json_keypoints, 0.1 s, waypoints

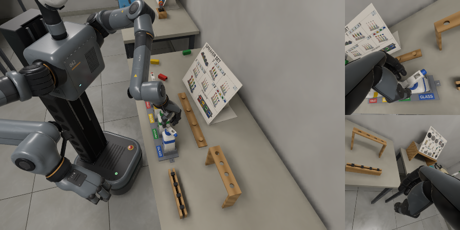R 470 -470 1084, 0 0 -100, 100 0 0, 28, tips 16 24 123, 26 69 124, 6 69 124, -13 40 66. L 559 -82 987, -15 -20 -97, -54 -80 25, 31, tips 17 -23 124, 26 -71 125, 6 -71 125, -13 -40 67. Base. Camera 763 -617 1720, -21 61 -76, 94 33 0
{"right": {"points": [469.8, -469.5, 1204.4, 445.8, -469.5, 1084.3, 494.0, -469.7, 1084.4], "thumb": [16.3, 24.4, 123.3], "index": [25.5, 69.0, 124.3], "middle": [5.6, 69.2, 124.1], "ring": [-13.1, 40.2, 66.4]}, "left": {"points": [577.0, -57.7, 1102.7, 545.2, -102.4, 992.9, 572.9, -61.2, 980.1], "thumb": [16.8, -22.9, 123.8], "index": [25.7, -70.8, 124.6], "middle": [5.6, -70.6, 124.6], "ring": [-13.1, -40.2, 66.7]}, "base": [0.0, 0.0, 0.000]}

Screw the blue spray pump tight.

{"right": {"points": [471.1, -469.8, 1204.5, 445.9, -469.8, 1084.7, 494.8, -470.0, 1084.4], "thumb": [16.5, 24.5, 123.3], "index": [25.1, 69.2, 124.2], "middle": [5.6, 69.1, 124.0], "ring": [-13.2, 40.2, 66.2]}, "left": {"points": [575.7, -56.3, 1081.5, 549.0, -96.8, 970.0, 569.3, -64.6, 960.4], "thumb": [16.8, -29.9, 123.8], "index": [25.5, -64.0, 124.6], "middle": [5.6, -63.8, 124.6], "ring": [-13.2, -40.3, 66.0]}, "base": [0.0, 0.0, -0.001]}
